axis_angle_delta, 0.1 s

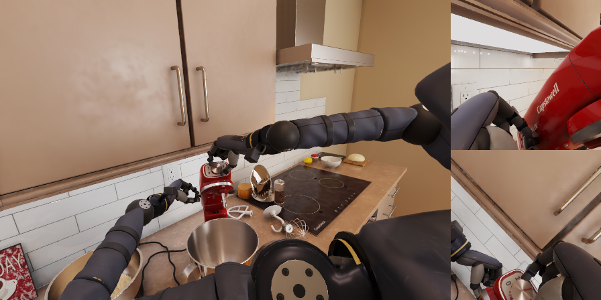R 423 359 433, 35 44 -83, 36 75 55, 16, tips 15 25 124, 15 68 126, 7 44 63, -10 42 56, -21 40 51. L 508 452 294, 52 -63 -58, -84 -22 -50, 6, tips 15 -32 124, 16 -60 125, 6 -45 63, -10 -43 56, -22 -42 51. Camera -154 283 650, 96 8 -28, 7 -100 -5

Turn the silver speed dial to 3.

right position: 0.0 -0.1 -0.1; rotation: 0.76 0.31 -0.57 13.9; gripper: 0.1; thumb: 0.2 1.2 -0.2; index: 0.1 -1.3 -0.3; middle: 0.0 0.0 0.0; ring: 0.0 0.2 -0.1; little: 0.0 0.1 -0.1
left position: 0.0 0.0 0.0; gripper: 0.0; thumb: 0.1 -1.2 -0.4; index: 0.2 1.2 -0.4; middle: 0.0 0.0 0.0; ring: 0.0 0.0 0.0; little: 0.1 0.1 0.0
